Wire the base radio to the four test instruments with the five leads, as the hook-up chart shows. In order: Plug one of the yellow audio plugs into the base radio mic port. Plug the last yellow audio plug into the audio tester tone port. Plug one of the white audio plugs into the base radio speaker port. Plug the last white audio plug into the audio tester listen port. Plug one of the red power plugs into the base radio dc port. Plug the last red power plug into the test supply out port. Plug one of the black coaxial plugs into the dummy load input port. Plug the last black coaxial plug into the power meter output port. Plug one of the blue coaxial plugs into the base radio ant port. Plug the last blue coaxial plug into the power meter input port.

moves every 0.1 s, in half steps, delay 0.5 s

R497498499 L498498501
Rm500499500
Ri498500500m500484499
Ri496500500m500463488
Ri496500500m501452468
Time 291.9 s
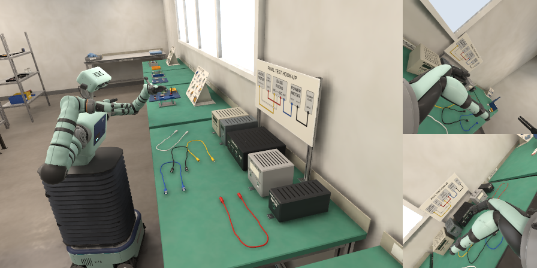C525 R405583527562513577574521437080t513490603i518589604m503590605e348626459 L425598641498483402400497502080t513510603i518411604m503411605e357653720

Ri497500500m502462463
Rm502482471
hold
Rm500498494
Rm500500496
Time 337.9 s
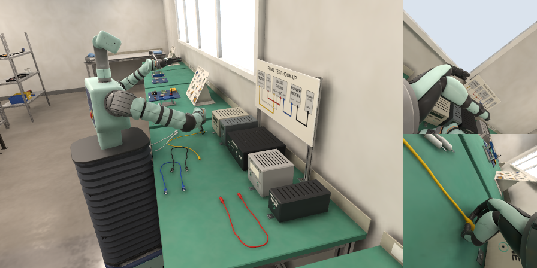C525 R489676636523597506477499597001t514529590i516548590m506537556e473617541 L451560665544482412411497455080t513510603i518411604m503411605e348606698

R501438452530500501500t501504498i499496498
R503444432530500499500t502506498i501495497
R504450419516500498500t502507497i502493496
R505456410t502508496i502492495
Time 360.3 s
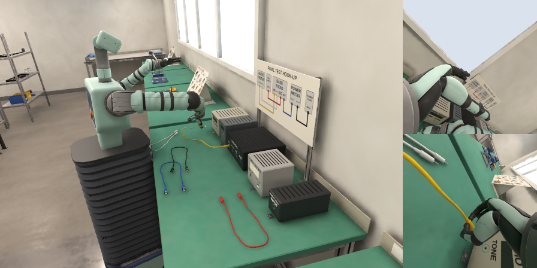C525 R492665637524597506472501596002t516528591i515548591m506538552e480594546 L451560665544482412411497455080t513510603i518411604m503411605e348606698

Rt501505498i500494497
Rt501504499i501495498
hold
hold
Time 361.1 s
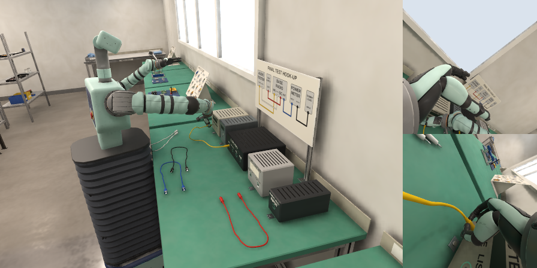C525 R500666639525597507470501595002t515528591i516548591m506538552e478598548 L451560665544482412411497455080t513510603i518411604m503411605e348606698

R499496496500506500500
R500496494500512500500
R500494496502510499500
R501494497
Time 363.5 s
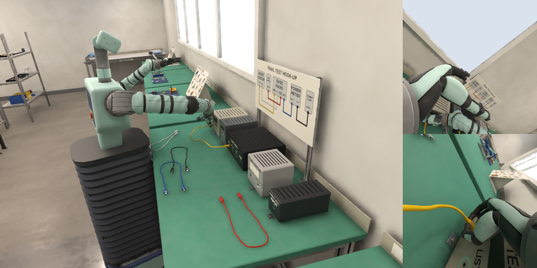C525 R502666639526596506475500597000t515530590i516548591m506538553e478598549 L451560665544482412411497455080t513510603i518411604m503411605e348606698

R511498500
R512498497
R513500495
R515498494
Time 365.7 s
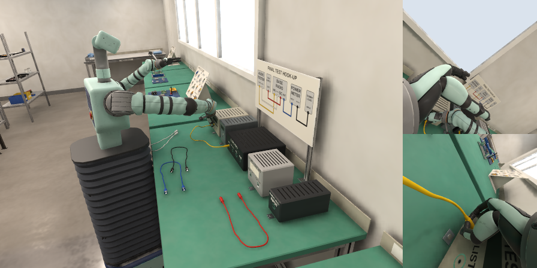C525 R505666640526596506475500597000t518531589i515549592m506538552e476600551 L450560665544482412411497455080t513510603i518411604m503411605e348606698

Re500494504
hold
hold
hold
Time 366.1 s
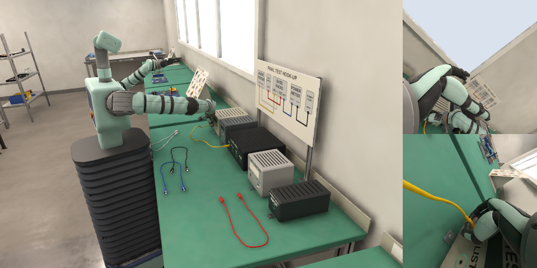C525 R505666640526596506476500597000t516531589i515549592m506538552e477599550 L451560665544482412411497455080t513510603i518411604m503411605e348606698

R501496497
R508496499
R508496499t503515491i504484489
R506496498t501511493i503487492
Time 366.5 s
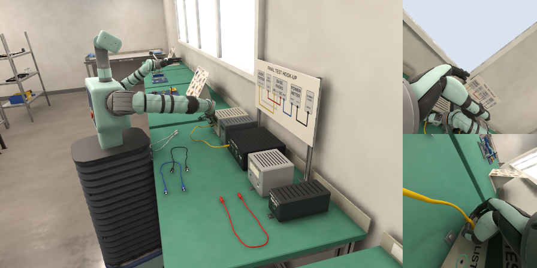C525 R504666639526596506476500597000t515531590i515549592m506538552e477597550 L451560665544482412411497455080t513510603i518411604m503411605e348606698

R503496497t500504498i501495498
R500498496t499500500i500501500
R498498494t499499500
Rt499498500i500502500
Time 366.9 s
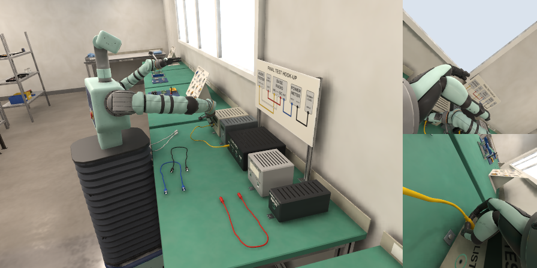C525 R505666640526596506475500597000t516531590i515549592m506538552e477599551 L450560665544482412411497455080t513510603i518411604m503411605e348606698

Rt500498500
R500494496t499494500i499506499m500500502
R499480496503500501500t499491501i499509498m500499505
R499468496506500500500t499493501i499509498m500498506
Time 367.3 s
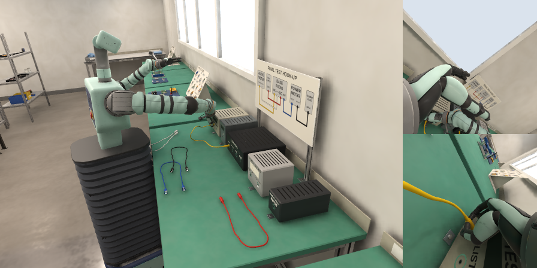C525 R505666640526596506475500597002t516529590i515551593m506538552e477598551 L451560665544482412411497455080t513510603i518411604m503411605e348606698

R498460494513502499500t499496501i500504500m500499506
R497454493520502501500m499500505
R497442486520500501500i500498501m499501504
R497434482515500500500e517466457
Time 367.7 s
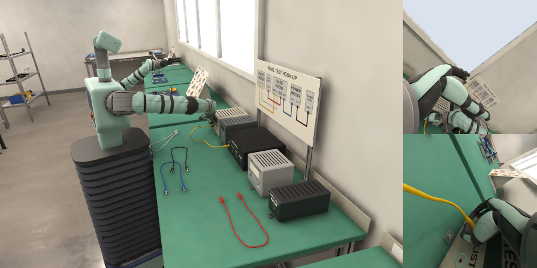C525 R505664639525597507476500597009t516524590i514556592m506537554e477598550 L451560665544482412411497455080t513510603i518411604m503411605e348606698

R498442484511502500500
R497460486
R496476491503500501500
R496488495
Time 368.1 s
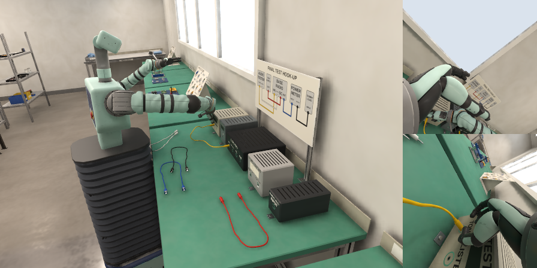C525 R505655639526595518476488596015t515520591i514560592m505536561e481593542 L451560665544482412411497455080t513510603i518411604m503411605e348606698

R499492496
hold
hold
hold
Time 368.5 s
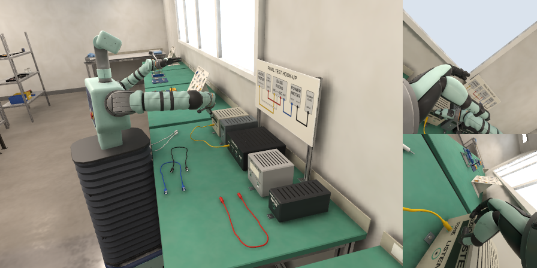C525 R505646636526594523477483596015t515520591i514559592m505537562e483587536 L451560665544482412411497455080t513510603i518411604m503411605e348606698

R474494495501492497500
R448492495500482496500
R429494494502472495500
R413496493502468495500
R408498491500466496500e500504494
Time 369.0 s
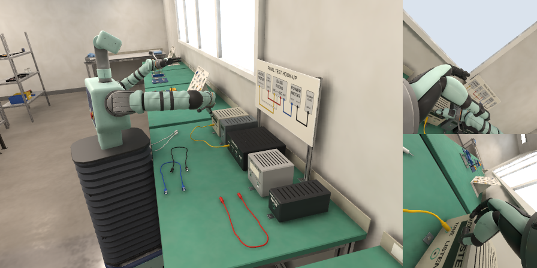C525 R505645636526594523477483596015t515520591i514559592m505537562e483587536 L451560665544482412411497455080t513510603i518411604m503411605e348606698

R406502490497464497500e498506501
R406508492494464496500e497510510
R408512491494464496500e498512516
R409514493494464496500
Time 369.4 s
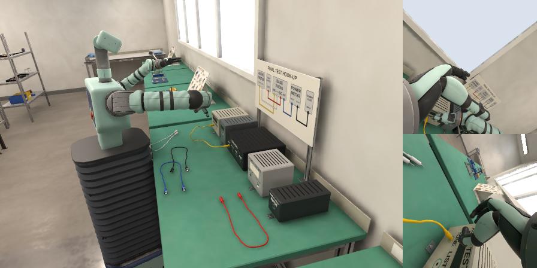C525 R493644636525593528462483591015t515520591i514559592m505537562e484587533 L451560665544482412410497456080t513510603i518411604m503411605e348606698

R409518493494464496500
R411520492494466496500
R417522492494468496500
R434518492497474497500
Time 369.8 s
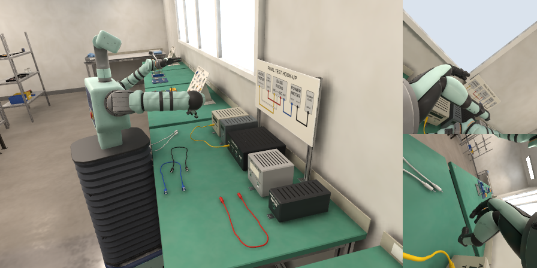C525 R473646635521592532439487578015t515520591i514559592m505537562e483587534 L451560665544482412410497456080t513510603i518411604m503411605e348606698

R452512493499482498500
R473506496500488500500
R490502497
hold
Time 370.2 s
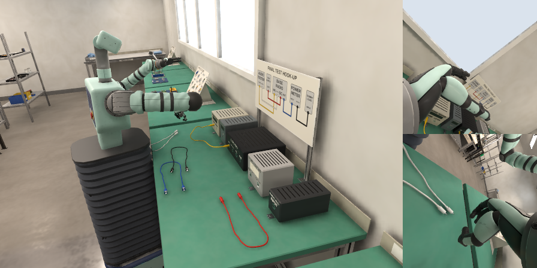C525 R454650634516593532420493560015t515520591i514559592m505537562e482591540 L451560665544482412411497455080t513510603i518411604m503411605e348606698

R499498496
hold
hold
R501514502491498499500
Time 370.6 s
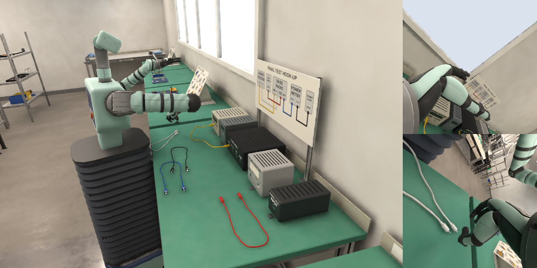C525 R445653633513593533413494550015t515520591i514559592m505537562e481593542 L451560665544482412411497455080t513510603i518411604m503411605e348606698

R504534505483498500500
R507554508483498500500
R510568509487496501500e478540532
R507564506494496500500
R502550499497498499500
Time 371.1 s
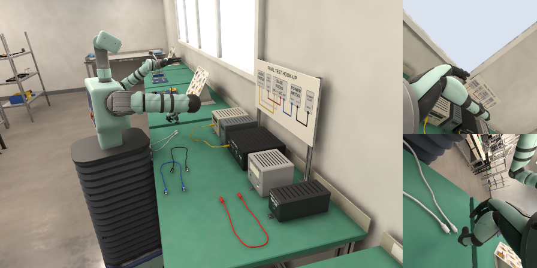C525 R445654633513594532413495550015t515520591i514559592m505537562e480594544 L451560665544482412411497455080t513510603i518411604m503411605e348606698

R500536496
R499524496
R496512500
R494500502
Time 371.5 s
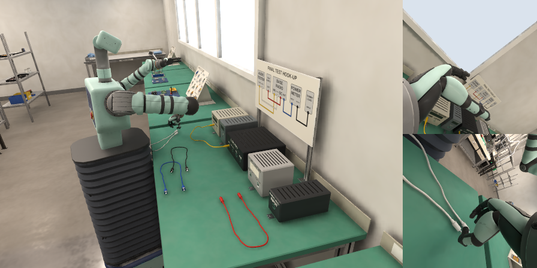C525 R447667635511597522412500547015t515520591i514559592m505537562e476602550 L451560666544482412411497455080t513510603i518411604m503411605e348606698

R493498503
R492498501i500501500
R495500498
R499502496
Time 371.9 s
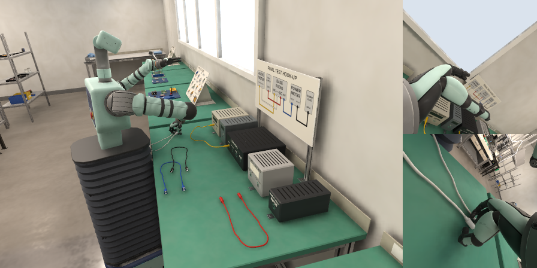C525 R447675635511597521412500547015t515520591i514559592m505537562e474606551 L451560665544482412411497455080t513510603i518411604m503411605e348606698

hold
hold
Rt500503500i500498501
Rt500505500i500496501
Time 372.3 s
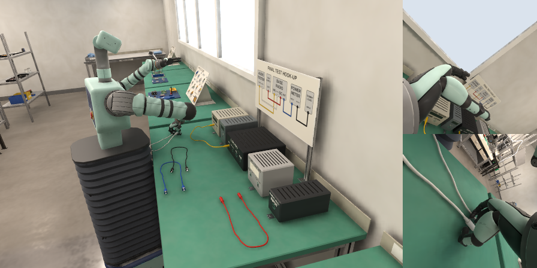C525 R445675636512597521412500547014t515520591i514558591m505537562e474606551 L451560665544482412411497455080t513510603i518411604m503411605e348606698

hold
Ri500495500
Ri501495500
Rt500501500i501495500
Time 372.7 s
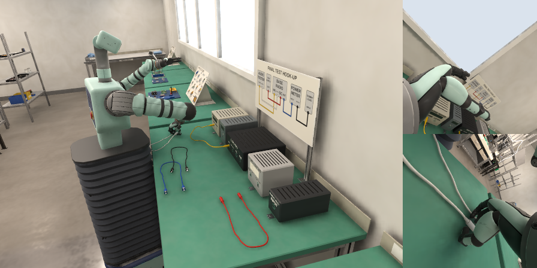C525 R445676636512597521412500547014t514521591i514559591m505537562e474606551 L451560665544482412411497455080t513510603i518411604m503411605e348606698

Rt500501500i500495500
Rt500502500i500495501
Rt500503500
Ri500495500
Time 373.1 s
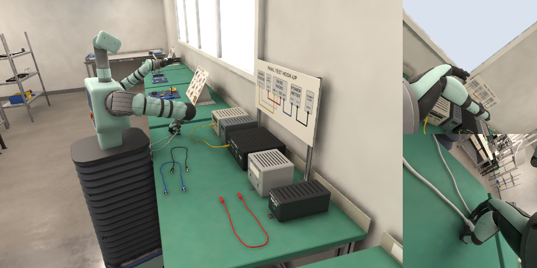C525 R445675636511597521412500547008t515525591i514555591m505537562e474606551 L451560665544482412411497455080t513510603i518411604m503411605e348606698

R503502497t500503500i501495500
Rt500501499i500497499
Rt501505497i501494497m500500498
Rt501510494i502490494m500500497
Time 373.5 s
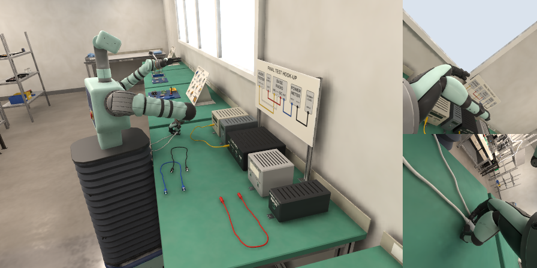C525 R445675636511597521412500547004t514527591i515551592m505537562e474606551 L451560665544482412411497455080t513510603i518411604m503411605e348606698

Rt501511494i502489494
Rt501510495m500500497
hold
Ri502490495m500500497
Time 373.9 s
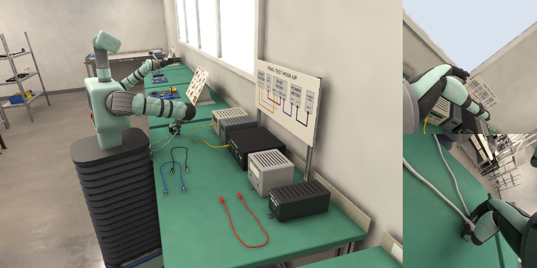C525 R445675636511597521412500547002t514528591i515549592m505537562e474606551 L451560665544482412411497455080t513510603i518411604m503411605e348606698

hold
R501496497
R500480496m500500498
R502458493502502499500
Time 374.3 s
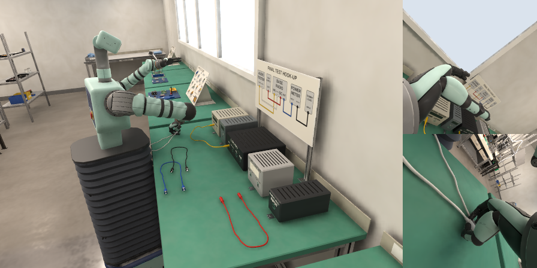C525 R445676636511597521412500547001t515530589i515548591m505537558e474606551 L451560665544482412411497455080t513510603i518411604m503411605e348606698

R510436481511508500500t501506498i501492497m500500498
R518426463517516500500t501503499i501495498m500500498e536448438
R530432439515520500500t501504498i501494497m500501498e537446419
R540446422512520502500t501506497i502493496e530454407
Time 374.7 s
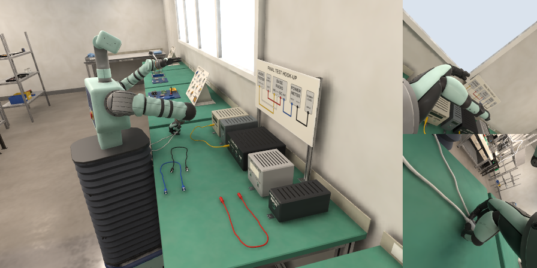C525 R445675636512597521412500547000t515530589i516548591m505537556e475605551 L451560665544482412411497455080t513510603i518411604m503411605e348606698

R543456414505522502500t500508497i501492496e520460404
R545458413499522503500t501509496i501491495e512458405
R545464413497522503500t501510496i501490495
R546468411496522501500t502510495i502490494
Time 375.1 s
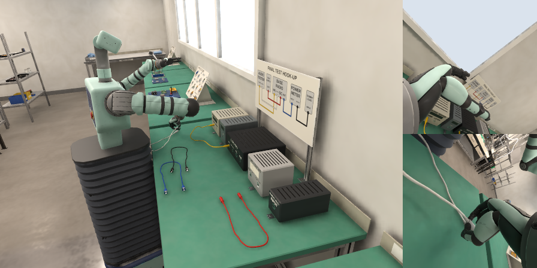C525 R448662631514595528416497554001t515529590i516548592m505537554e482594539 L451560665544482412410497456080t513510603i518411604m503411605e348606698

R548474408496522501500
R548484408496522501500
R549494407496522501500
R549502407496524501500
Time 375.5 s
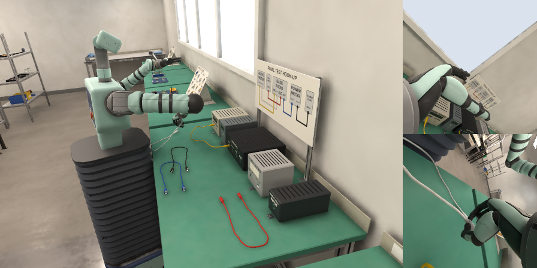C525 R458652613518594529426494567001t514529590i515548592m505538553e485585517 L451560665544482412411497455080t513510603i518411604m503411605e348606698

R549512407497524499500
R548520408497522499500e463486435
R546526411497522499500t501508496i502491495
R547530413496522500500t500505498i501494497
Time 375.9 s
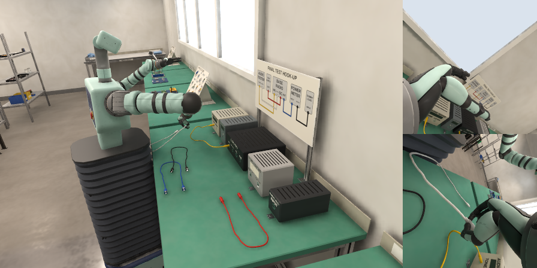C525 R469648593522595524439494579001t515529590i515548592m505538553e480579496 L451560665544482412411497455080t513510603i518411604m503411605e348606698

R547534413494522502500t500504499i501495498
R549532416493522503500
R558532423491522506500
R562530433494522507500t500505498
